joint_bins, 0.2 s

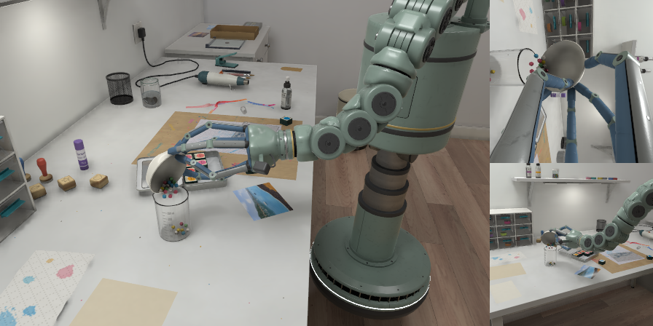R joints -38 33 18 13 59 -21 38, 734 -163 173, 66 -74 -12, -59 -61 52, 4, tips 0 -3 190, 41 -13 192, 7 9 192, -7 9 192, -41 -13 192. Torso joints 215. Camera 1143 381 553, -64 -58 -51, -67 74 0

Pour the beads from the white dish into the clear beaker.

129 131 124 126 135 126 122 4 128 128 128 128 128 128 128 128 128 128 128 128 128 128 128 128
